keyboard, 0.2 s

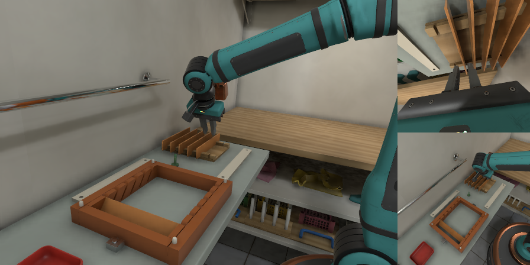R 52 265 867, 20 86 47, -91 -1 41, 20. Camera 345, 2 30 95, 100 -6 0

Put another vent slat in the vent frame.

> d1 f1 w1
